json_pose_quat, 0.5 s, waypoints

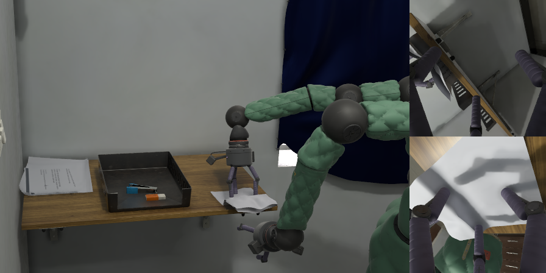R 596 89 871, -23 23 -95, 72 -61 -32, 81. L 477 216 809, 62 -63 -47, -33 33 -88, 102. Camera -119 1610 1591, 47 -83 -30, -86 -50 4
{"right": {"position": [0.596, 0.089, 0.871], "rotation": [0.152, -0.897, -0.412, 0.057], "gripper": 0.081}, "left": {"position": [0.477, 0.216, 0.809], "rotation": [0.195, -0.326, 0.793, -0.476], "gripper": 0.102}}

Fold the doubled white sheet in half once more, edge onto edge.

{"right": {"position": [0.594, 0.090, 0.867], "rotation": [0.128, -0.900, -0.414, 0.043], "gripper": 0.085}}
